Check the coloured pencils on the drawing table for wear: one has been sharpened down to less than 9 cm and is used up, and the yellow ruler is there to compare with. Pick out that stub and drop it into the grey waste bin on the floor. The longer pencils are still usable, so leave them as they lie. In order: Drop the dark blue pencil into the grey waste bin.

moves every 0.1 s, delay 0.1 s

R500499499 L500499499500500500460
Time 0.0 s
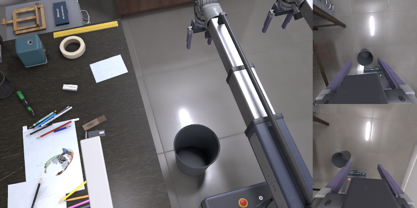C563 R626765479500600500597500525080e633702454 L544765457500600500597500525080e550702433

L496499497500499500500
L490499493500496500500
L480499487500492500500
L470499480500488500500
L459499474500485500500
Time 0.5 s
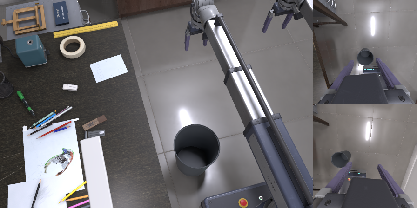C563 R626765479500600500597500525080e632702454 L539765454500600500595500532065e547702431

L452499469500482500500
L448499467500481500500
L447499466500480500500
L447499467500480501500
L447499466500480501500
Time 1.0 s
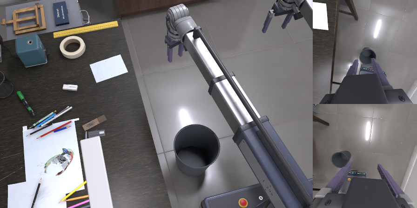C563 R626765479500600500597500525080e633702454 L516765439501600500581500558040e528702418

L447499467500480501500
L447499467500480500500
L447499467500480500500
L447499466500480500500
L448499466500481500500
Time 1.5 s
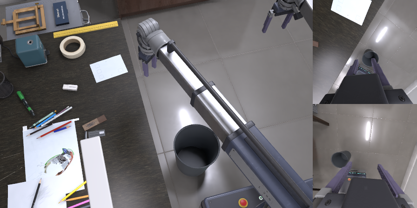C563 R626765479500600500597500525080e633702454 L491765424500600500558500582040e507702404

L448499467500480501500
L448499467500480501500
L447499467500480501500
L447499467500481500500
L447499467499480500500
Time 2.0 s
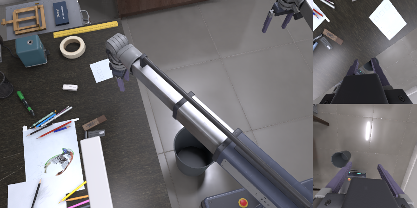C563 R626764479500600500597500525080e633702454 L466765408500600500529500596040e485702390

L448499466499480500500
L448499466500480500500
L448498466500480501500
L447498467500480501500
L448498468500480501500
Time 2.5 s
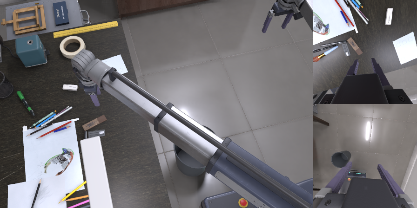C563 R626764479500600500597500525080e633702454 L441765392500600500496500600040e463702377

R501499500 L447498467500480500500
L452498470500482500500
L460498475500485500500
L472498482500489501500
L482498487500493501500
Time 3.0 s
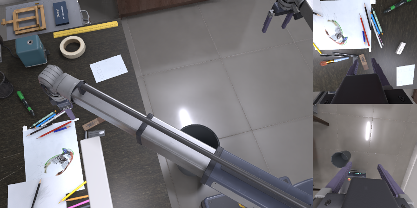C563 R626764479500600500597500525080e633702454 L418765378501600500467500594040e441702366

L491498493500496500500
hold
hold
hold
hold
hold
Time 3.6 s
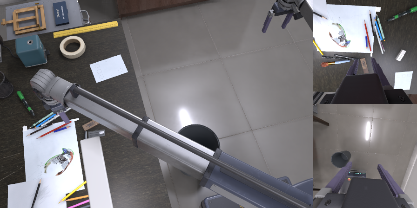C563 R626764479500600500597500525080e633702454 L415765375501600500462500593040e436702363

R501501499 L501501500
R501508499e500509500 L501507500e501509501
R501516500e500517500 L501516500e501517501
R501525500e500523500 L501524499e501523500
R501531500e500526500 L500530499e501526500
R501532499e500526500 L500531499e500526500
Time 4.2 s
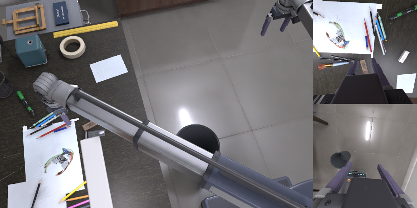C563 R626771479500600500597500525080e633707454 L415771375500600500462500593040e437707363

R500531500e500526500 L500531500e500526501
R500531500e500525500 L501530500e501525501
R500529500e500525500 L501529500e501525501
R501525499e500525499 L501524499e501525500
R501516499e500517499 L501515499e501517500
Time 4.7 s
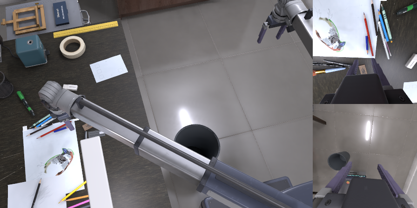C563 R626784479500600500597500525080e632720454 L415784375500600500462500593040e436720363

hold
hold
hold
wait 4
L500498500500500500482
L500498501500501500500
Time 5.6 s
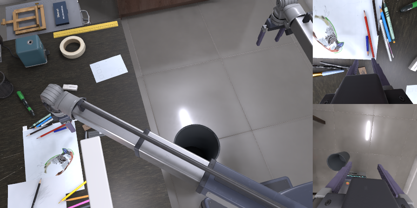C563 R626787479500600500597500525080e633724454 L415787375500600500462500593040e437724363

L499498501
L499498502
L499498501500501501500
hold
hold
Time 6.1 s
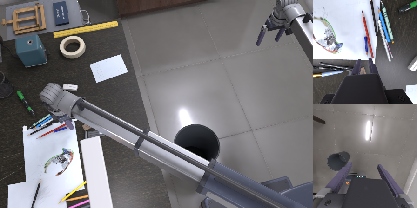C563 R626787479500600500597500525080e633724454 L414787376500600500464500593022e436724364

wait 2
R501501500 L500501500
R501508500e500509500 L500507500e499509501
R501515500e500516500 L500514500e499516500
R501519500e500520500 L501519499e499520500
R500516500e500517500 L501516499e499517500
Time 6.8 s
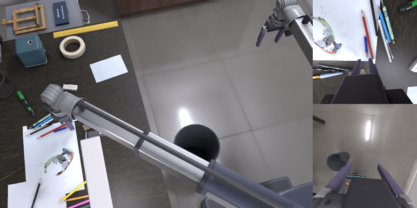C563 R626789479500600500597500525080e633727454 L414789376500600500464500593022e436727364

hold
hold
R501498499
hold
hold
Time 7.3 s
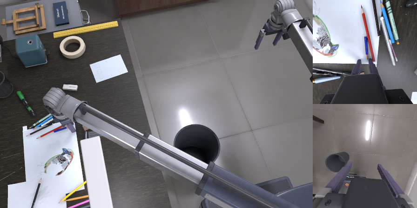C563 R626794479500600500597500525080e632731454 L414794376500600500464500593022e436731363

hold
L501499499500502500500
L501499498500504500500
L502499495500507500500
L502499493500510500500
L502498491500512500500
L501499491500513500500
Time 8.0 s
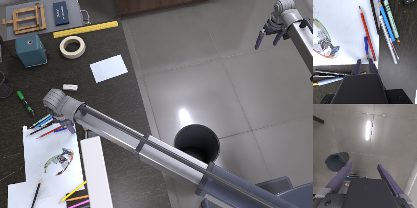C563 R626794479500600500597500525080e633731454 L414794374500600500472500596022e436731362

L501499492500512500500
L501499493500510500500
L499499496500506500500
L496499499
L491499501
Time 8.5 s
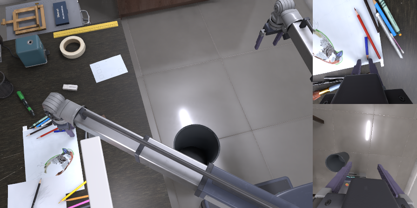C563 R626794479500600500597500525080e633731454 L414794371500600500489500599022e437731359

L487499501
L485499500
L486499499500500500493
L489498498
L492498499
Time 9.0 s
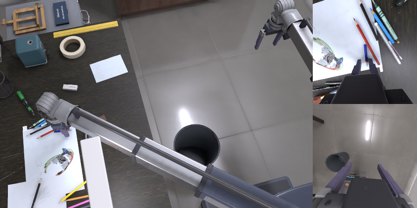C563 R626794479500600500597500525080e633731454 L408794371500600500489500599022e431731360

hold
hold
L501498499500500500494
hold
L501498499500500500497
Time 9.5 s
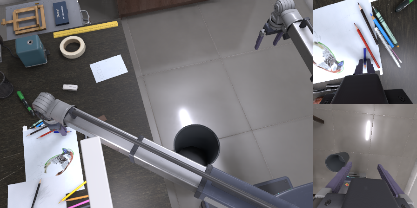C563 R626794479500600500597500525080e633731454 L406794371500600500489500599008e429731360

hold
hold
L500498500500500500497
hold
hold
hold
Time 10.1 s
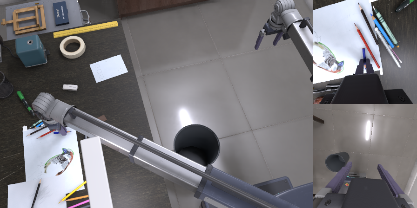C563 R626794479500600500597500525080e633731454 L406794371501600500489500599007e428731360

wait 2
R501497500 L501496500
R501490500e500491500 L501489500e501491500
R501482500e500483500 L501481500e501483500
R501476499e500477500 L501475500e501477500
R501477499e500478500 L501476499e501478500
R500484500e500485500 L501483499e501485500
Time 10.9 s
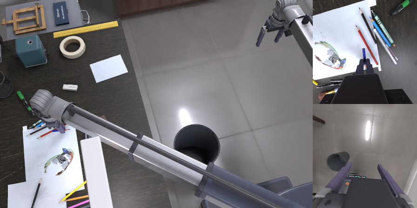C563 R626787479500600500597500525080e633726454 L406788371501600500489500599007e428726360

R500493500
hold
hold
hold
hold
L508498501500501501500
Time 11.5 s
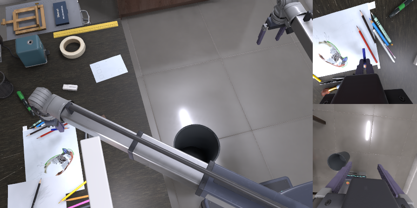C563 R626785479500600500597500525080e632722454 L406785371501600500489500599007e428722359

L517498503500503501500
L530498506500505500500
L540498507500506500500
L551498509500508500500
L558498510500509500500
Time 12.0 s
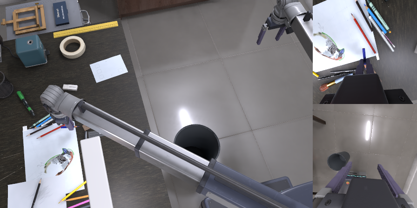C563 R626785479500600500597500525080e632722454 L418785373500600500496500600007e438722361

L561498511500510500500
L562498512500509500500
L561498511500509500500
L561498511500509499500
L561498511500510499500
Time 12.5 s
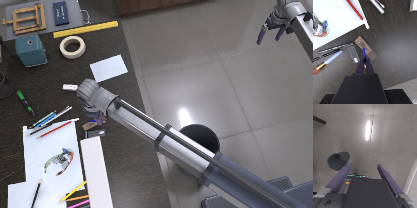C563 R626785479500600500597500525080e632722454 L446785379500600500511500599007e465722364

L562498512500510500500
L561498511500510500500
L561498511500509500500
L560499510500509499500
L561499511501509499500
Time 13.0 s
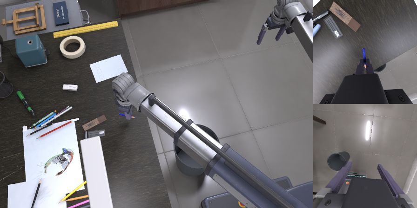C563 R626785479500600500597500525080e632722454 L475785385500600499527501596007e491722368

L560499511501510499500
L561499511500510500500
L562499511500510500500
L561499511500509500500
L560499511500509499500
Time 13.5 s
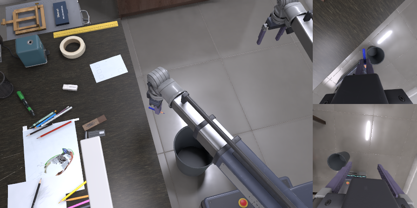C563 R626785479500600500597500525080e632722454 L504785390500600500542500591007e517722370

L560499511500509499500
L561499511500510499500
L561499511501510500500
L562499511501510500500
L559499510500509500500
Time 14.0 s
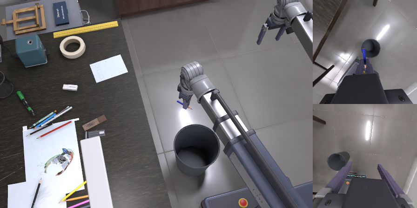C563 R626785479500600500597500525080e632722454 L533785396500600500556500583007e541722374

L551499509500508499500
L541499508500506499500
L529499505500504499500
L519499503500503499500
L509499501
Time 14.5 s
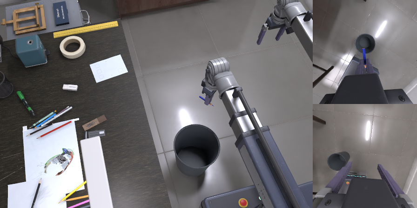C563 R626785479500600500597500525080e632722454 L553785400500600500564501577007e560722376

hold
hold
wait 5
L500500499
R500502500 L500502499
R500505500e500507500 L500506499e501507499
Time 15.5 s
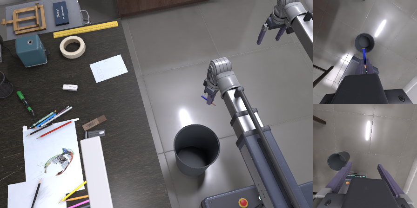C563 R626785479500600500597500525080e632722454 L554785400501600500565500576007e561722377

R500510499e500511500 L500510500e501511500
R501513499e500514499 L500513500e501514500
R501517499e500518500 L500517500e501518500
R500520500e500522500 L500521499e501522499
R500524500e500524500 L500524499e501524499
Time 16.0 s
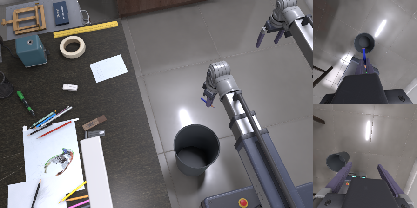C563 R626791479500600500597500525080e633727454 L554791400500600500565500576007e561727377

R500527500e500525500 L500527500e501525499
R500530500e500526500 L500530500e501526500
R500531500e500526500 L500531500e501526500
R500531499e500525500 L500531499e501525499
R500531499e500525499 L500531499e501525499
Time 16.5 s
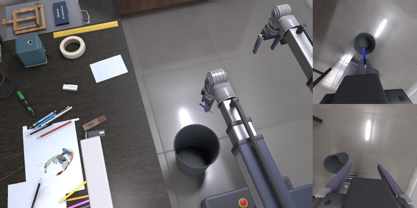C563 R626803479500600500597500525080e633739454 L554803400500600500565500576007e561739377

R500530499e500525499 L500530500e501525499
R500532500e500526500 L500532500e501526500
R500531500e500525500 L500531500e501525500
R500531500e500525500 L501531499e501525499
R500531499e500526500 L501531499e501526499
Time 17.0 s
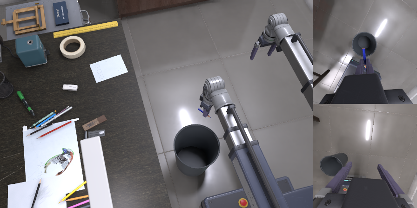C563 R626816479500600500597500525080e632752454 L554816400500600500565500576007e561752377

R500531499e500526500 L500531500e501526499
R500531500e500525500 L500531500e501525500
R500532500e500525500 L500532500e501525500
R500532500e500525500 L500532499e501525499
R500530499e500525500 L500531500e501525499
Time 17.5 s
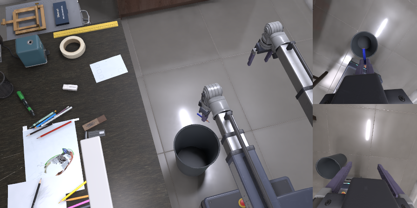C563 R626828479500600500597500525080e632764454 L554828400500600500565500576007e561764377

R500531500e500525500 L500531500e501525499
R500531500e500525500 L500531500e501525500
R500531500e500525500 L500531499e501525499
R501532499e500525499 L500532499e501525499
R501532499e500525499 L500532500e501525499
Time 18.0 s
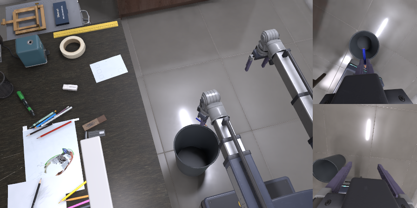C563 R626841479500600500597500525080e632777454 L554841400500600500565500576007e561777377

R500532500e500525500 L500532500e501525500
R500531500e500525500 L500532500e501525500
R500531500e500525500 L500531499e501525499
R500530499e500525500 L500530500e501525499
R500531500e500525500 L500531500e501525499
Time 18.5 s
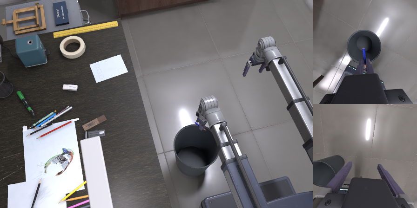C563 R626853479500600500597500525080e633789454 L554853400500600500565500576007e561789377

R500531500e500525500 L500531500e501525500
R500531500e500525500 L500531499e501525499
R500531499e500525500 L500531499e501525499
R500531499e500525500 L500531500e501525499
R500530500e500525500 L500530500e501525500
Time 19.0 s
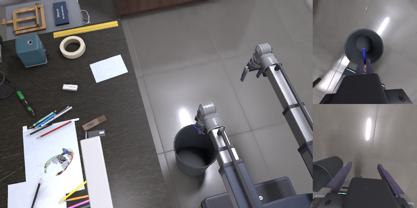C563 R626866479500600500597500525080e633802454 L554866400500600500565500576007e561802376

R500531500e500525500 L500531500e501525500
R500531500e500525500 L500531500e501525499
R500529500e500525500 L500529500e501525499
R500526500e500525500 L500526500e501525499
R500522500e500523500 L500522499e501523499
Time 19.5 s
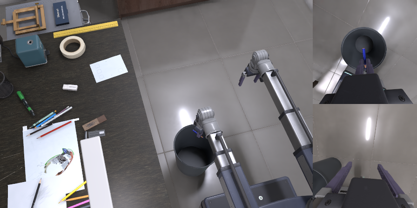C563 R626878479500600500597500525080e632814454 L554878400500600500565500576007e561814377

R500516500e500517500 L500516499e501517499
R500509500e500510500 L500509500e501510499
R500504499e500506499 L500505500e501506500
hold
hold
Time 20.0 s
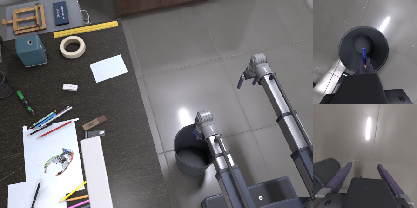C563 R626885479500600500597500525080e632822454 L554885400500600500565500576007e561822377

hold
R500500500 L500500500
R500505500e500506500 L500505500e501506500
R500513500e500515500 L500514500e501515500
R500523500e500522500 L500523500e501522499
R500529500e500525500 L500529500e501525499
R500531500e500526500 L500531500e501526499
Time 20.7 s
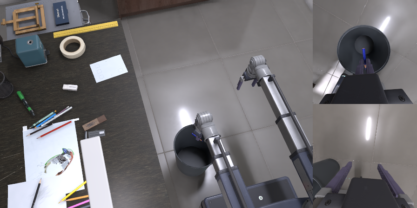C563 R626889479500600500597500525080e632826454 L554889400500600500565500576007e561826377

R500530500e500525500 L500530500e501525499
R500527500e500525500 L500527500e501525499
R501519500e500520500 L500519499e501520499
hold
hold
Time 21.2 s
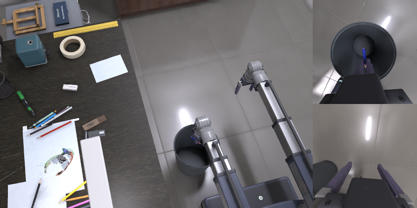C563 R626902479500600500597500525080e632839454 L554902400500600500565500576007e561839377

L500498500
hold
hold
L500499500500500501519
hold
hold
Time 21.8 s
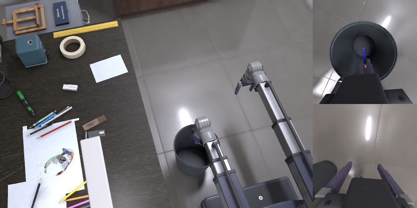C563 R626902479500600500597500525080e633839454 L554902400500600500565500576007e561839376

hold
hold
hold
L501499497500500500530
L503499492
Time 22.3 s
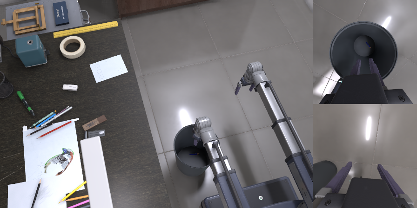C563 R626902479500600500597500525080e633839454 L554902400500600500565500576026e562839376

L505499483
L508499472
L509499466
L510499465
L508499471
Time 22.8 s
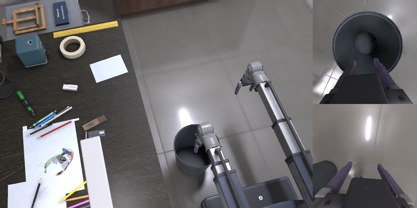C563 R626902479500600500597500525080e633839454 L557902391500600500565500576056e564839367

L506499479
L504499488
hold
hold
hold
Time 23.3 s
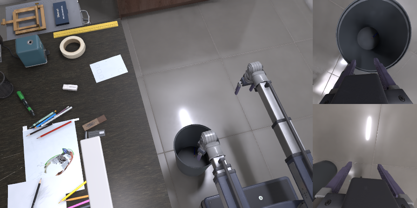C563 R626902479500600500597500525080e633839454 L560902382500600500565500576056e567839358

hold
hold
hold
hold
hold
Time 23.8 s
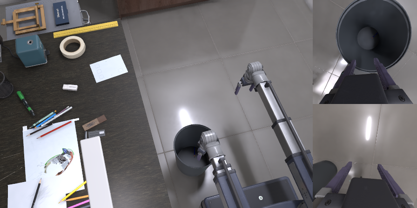C563 R626902479500600500597500525080e633839454 L560902382500600500565500576056e567839359

hold
hold
hold
hold
hold
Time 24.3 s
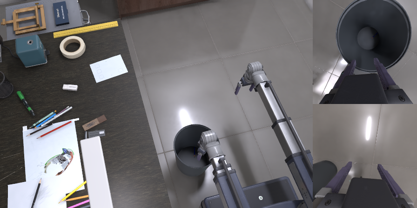C563 R626902479500600500597500525080e633839454 L560902382500600500565500576056e567839359

done
